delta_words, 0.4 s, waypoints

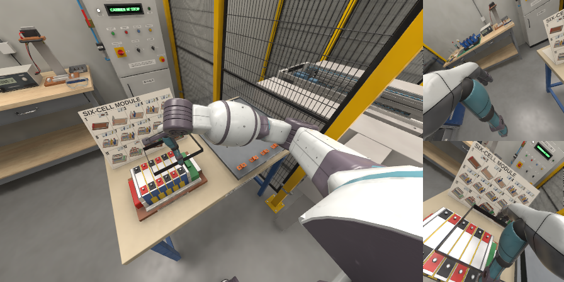R -168 458 396, 2 100 -2, -54 2 84, 119, tips 21 -28 144, 31 143 146, 6 142 148. L -626 288 -7, 0 100 1, 74 0 -67, 119, tips 21 13 152, 30 -130 154, 6 -130 154. Base. Head -28 46. Camera 617, 0 72 70, 100 0 0

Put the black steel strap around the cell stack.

R left 45 down 13 near 67 tipnear 1t500507502i499488505m499492502 L right 0 tipaway 0t500500500 B500500500
